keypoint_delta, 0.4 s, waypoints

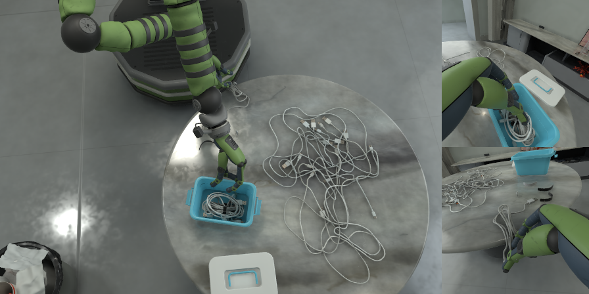R -9 1308 765, 61 79 -5, -9 0 -100, 15, tips 17 18 147, 16 64 143, 6 33 82. L -31 1150 326, -27 77 -58, -91 0 42, 16, tips 17 -19 147, 15 -65 144, 6 -34 81. Camera 1777, -3 93 36, 100 3 0

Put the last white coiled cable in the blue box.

R500500500500500504500500495t498499500i499501500m500501500 L510499514499499499490500502t499502499i500500500m500500501
